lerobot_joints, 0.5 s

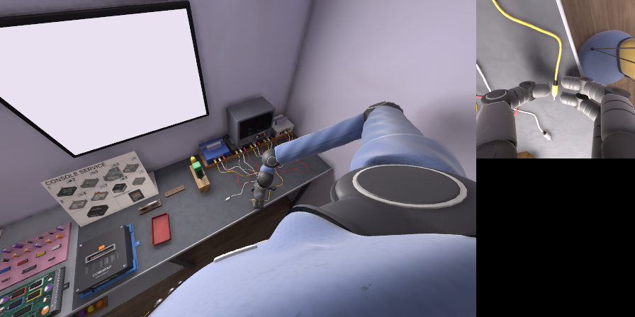R joints 54 65 -102 124 -51 -35 -17, 420 -327 14, 5 9 -99, -89 46 0, 16, tips 0 -20 159, 15 19 160, -15 19 160. Torso joints 939. Base. Head -29 52. Camera 121 -45 928, 54 -29 -79, -48 -88 0
{"j1.pos": 54.1, "j2.pos": 65.2, "j3.pos": -101.6, "j4.pos": 123.8, "j5.pos": -51.2, "j6.pos": -34.8, "j7.pos": -16.7, "grip.pos": 11, "thumb_x.pos": 0.0, "thumb_y.pos": -20.1, "thumb_z.pos": 158.9, "index_x.pos": 15.2, "index_y.pos": 18.7, "index_z.pos": 160.0, "middle_x.pos": -15.2, "middle_y.pos": 18.7, "middle_z.pos": 160.4, "t1.pos": 938.8, "forward.pos": 0.0, "left.pos": 0.0, "turn_left.pos": 0.0, "pan.pos": -28.6, "tilt.pos": 51.6}

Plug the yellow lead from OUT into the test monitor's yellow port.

{"j1.pos": 53.3, "j2.pos": 64.8, "j3.pos": -101.7, "j4.pos": 122.8, "j5.pos": -50.0, "j6.pos": -35.0, "j7.pos": -17.7, "grip.pos": 11, "thumb_x.pos": 0.0, "thumb_y.pos": -20.1, "thumb_z.pos": 158.9, "index_x.pos": 15.2, "index_y.pos": 18.9, "index_z.pos": 159.9, "middle_x.pos": -15.2, "middle_y.pos": 18.5, "middle_z.pos": 160.3, "t1.pos": 938.8, "forward.pos": 0.1, "left.pos": 0.0, "turn_left.pos": 0.0, "pan.pos": -28.7, "tilt.pos": 51.6}
